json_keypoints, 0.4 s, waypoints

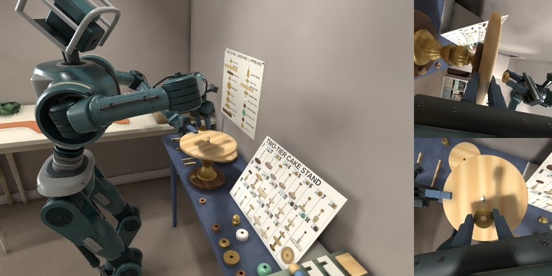R 473 3 297, 25 23 -94, 64 -77 -2, 37. L 465 126 196, 35 -94 0, 1 1 100, 18. Base. Camera 230 -950 735, 24 86 -45, 97 -24 4
{"right": {"points": [442.3, -24.5, 409.2, 454.7, 25.1, 297.0, 490.9, -18.6, 296.1]}, "left": {"points": [423.3, 238.4, 195.2, 465.6, 126.1, 214.5, 465.2, 125.8, 176.6]}, "base": [0.0, 0.0, 0.000]}

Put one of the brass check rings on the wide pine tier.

{"right": {"points": [468.8, -0.4, 374.2, 485.2, 44.7, 261.9, 513.8, 10.2, 261.2]}, "left": {"points": [424.0, 238.7, 194.6, 465.9, 126.6, 224.2, 465.5, 125.8, 167.6]}, "base": [-0.4, 0.0, 0.000]}
